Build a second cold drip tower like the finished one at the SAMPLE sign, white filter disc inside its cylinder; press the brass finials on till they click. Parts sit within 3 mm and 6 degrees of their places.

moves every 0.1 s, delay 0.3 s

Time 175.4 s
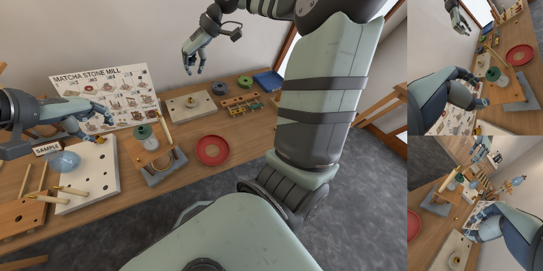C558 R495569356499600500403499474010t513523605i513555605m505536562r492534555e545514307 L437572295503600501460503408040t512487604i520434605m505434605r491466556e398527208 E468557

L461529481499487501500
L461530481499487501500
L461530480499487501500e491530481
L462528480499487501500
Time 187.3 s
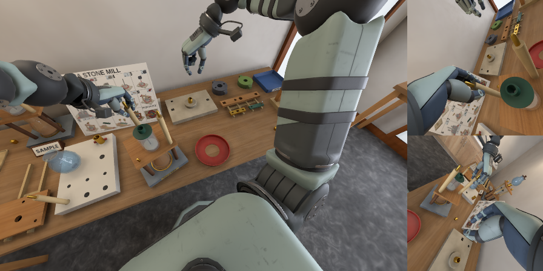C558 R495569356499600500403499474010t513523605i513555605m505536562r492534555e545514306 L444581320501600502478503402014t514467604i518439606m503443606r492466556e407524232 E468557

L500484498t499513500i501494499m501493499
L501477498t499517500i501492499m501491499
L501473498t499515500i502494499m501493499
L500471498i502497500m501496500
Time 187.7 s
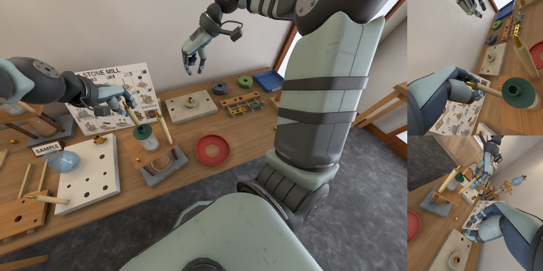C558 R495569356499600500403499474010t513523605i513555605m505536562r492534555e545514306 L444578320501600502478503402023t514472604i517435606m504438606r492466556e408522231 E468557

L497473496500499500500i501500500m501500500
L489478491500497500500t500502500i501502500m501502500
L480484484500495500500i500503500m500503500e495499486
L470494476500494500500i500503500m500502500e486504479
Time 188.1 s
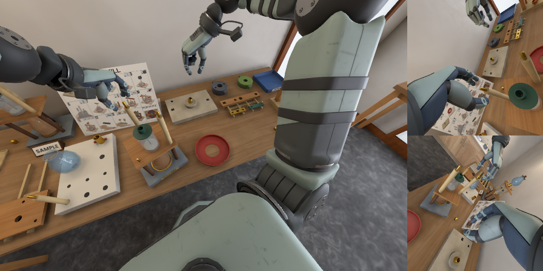C558 R495568356499600500403499474010t513523605i513555605m505536562r492534555e544514306 L444566319501600502479502402043t512486604i520429605m505431605r492466556e411518229 E468557

L463503471499493500500i500503500e481508473
L459511469499493500500
L459515469500493500500
L460519470500493500500i500501500
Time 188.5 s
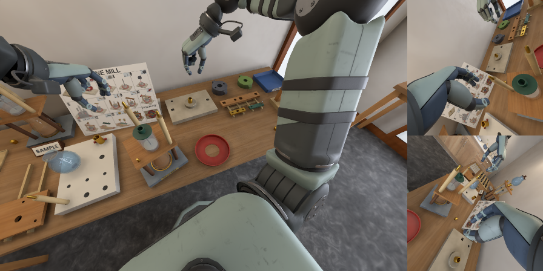C558 R495569356499600500403499474010t513523605i513555605m505536562r492534555e544514306 L432563310501600502487502401041t513487604i520433605m505434605r492466556e406519219 E468557

L461522471499493501500
L462525472499493501500
L463526473499493500500
L464527473499493500500
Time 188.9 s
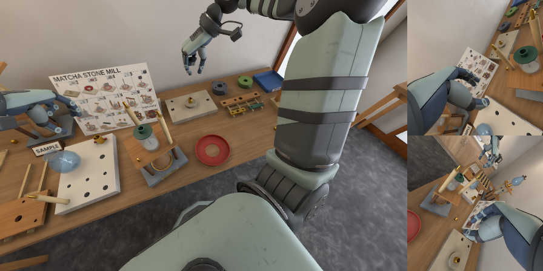C558 R495569356499600500403499474010t513523605i513555605m505536562r492534555e545514307 L415571298500600502498502400040t512487604i520434605m505434605r492466556e398527206 E468557

L465528473500492500500e486529478
L465529473500492501500
L466530474499492501500
L467529474499492500500
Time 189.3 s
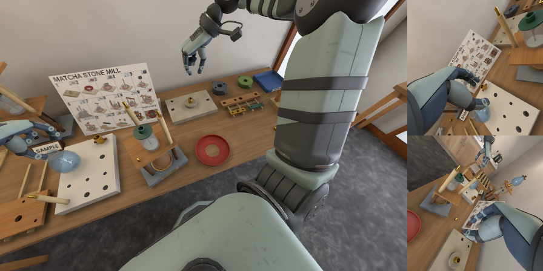C558 R495569356499600500403499474010t513523605i513555605m505536562r492534555e545514307 L399583287500600501509501400040t512487604i520434605m505434605r492466556e391538194 E468557

L467529473499492500500
L468527472500492501500
L469525473500493501500
L474520477499495500500
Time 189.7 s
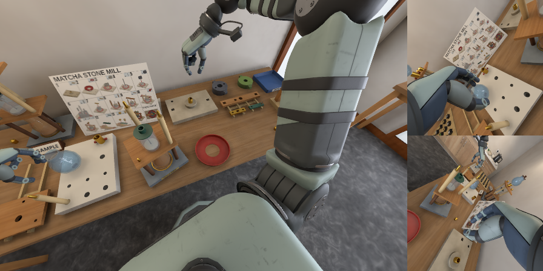C558 R495569356499600500403499474010t513523605i513555605m505536562r492534555e545514307 L384595275500600500521500402040t512487604i520434605m505434605r492466556e388551185 E468557

L479516481499496500500
L485510487
L491506492
L496502496500499501500
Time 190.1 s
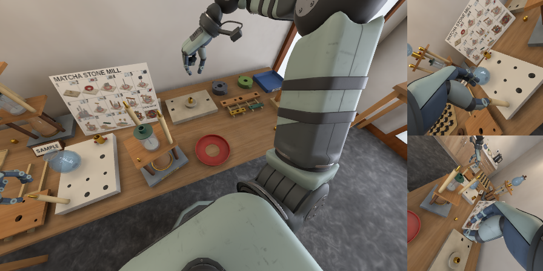C558 R495568356499600500403499474010t513523605i513555605m505536562r492534555e545514307 L373604266500600500528500404040t512487604i520434605m505434605r492466556e388561179 E468557

hold
L501499499500500500500
hold
hold
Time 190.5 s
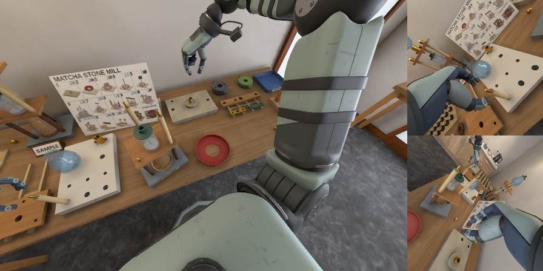C558 R495569356499600500403499474010t513523605i513555605m505536562r492534555e545514307 L369607263499600500530500405040t512487604i520434605m505434605r492466556e389565176 E468557

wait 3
L502499500
L503498500
hold
hold
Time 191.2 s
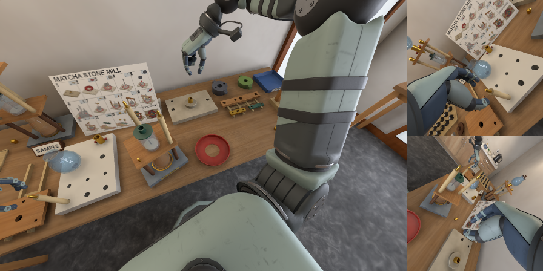C558 R495569356499600500403499474010t513523605i513555605m505536562r492534555e545514307 L369607263500600500530500405040t512487604i520434605m505434605r492466556e389565176 E468557

L501499500
hold
L501501500t500499500i500502500m500501500
L501506499t500497500r500500499
L501513498500499500500t501492499i500504499m500503499r500500498
L501520499t500499500i500501500m500501500r500500499
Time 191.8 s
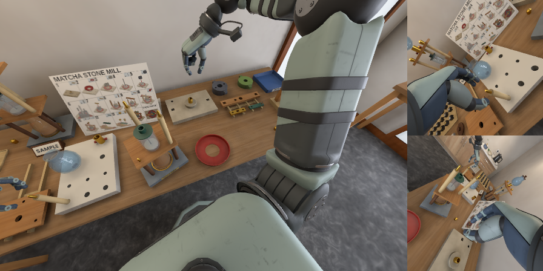C558 R495569356499600500403499474010t513523605i513555605m505536562r492534555e545514307 L369606264499600500530500405040t512487604i520434605m505434605r492466556e388565176 E468557

L501525499i500499500
L501525499r500500501
L500522499t500502500i500499500
L501516499
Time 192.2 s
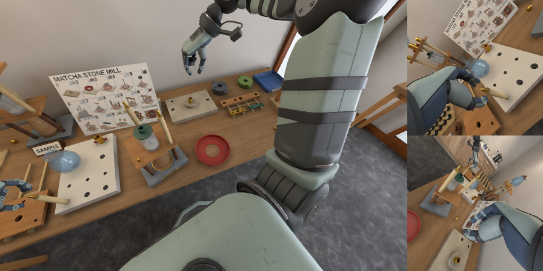C558 R495569356499600500403499474010t513523605i513555605m505536562r492534555e545514307 L369613263500600499531500405033t513483604i520437605m505436605r492466555e389568175 E468557

L501510499
hold
L501501500
L501499500
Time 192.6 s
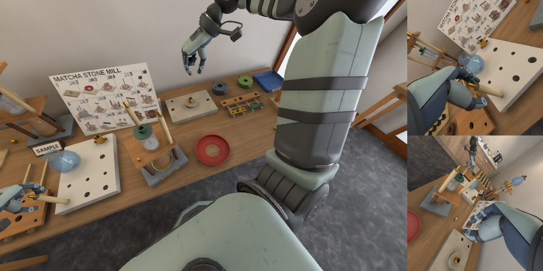C558 R495569356499600500403499474010t513523605i513555605m505536562r492534555e545514307 L369621263500600499531500405037t513485604i520436605m505436605r492466555e389571174 E468557

hold
Lt501495500i498502500m498503500
Lt499496501m498502501
Lt500495501m498502501
Lt500495501i500502501m499502501
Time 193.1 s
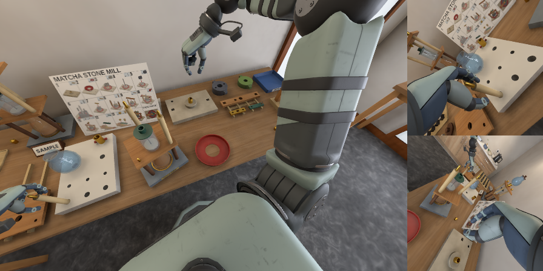C558 R495569356499600500403499474010t513523605i513555605m505536562r492534555e545514307 L369623263500600499531500405037t513485604i520436605m505436605r492466555e389571174 E468557

Lt501493500i500502500m500503500
Lt501492500m500504500
Lt501492499i500503500m500504499
Lt501492499m500504499
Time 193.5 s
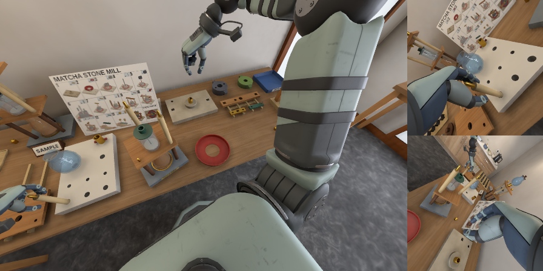C558 R495569356499600500403499474010t513523605i513555605m505536562r492534555e545514307 L369623263500600499531500405029t513479605i518438606m503438606r492466555e389571174 E468557

Lt501492498i500502500m500504499
Lt501493499i500503500
Lt501493498
Lt500492498
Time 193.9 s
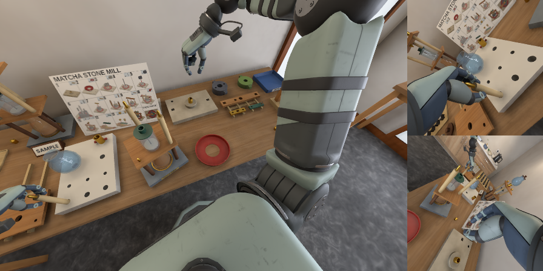C558 R495569356499600500403499474010t513523605i513555605m505536562r492534555e545514307 L369623263500600499531500405017t514471605i518441606m503443605r492466555e389571174 E468557

Lt499491497m501502500
L501498499t499490497i499503500
L501492499
L501484500t499490497m501503500
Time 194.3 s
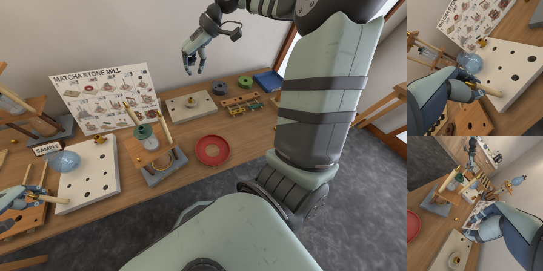C558 R495569356499600500403499474010t513523605i513555605m505536562r492534555e545514307 L369623263500600500531500405012t515467604i518441606m503445605r492466555e389571174 E468557

L502479500
L502475499
L504472500500501500500
L508470501500502500500
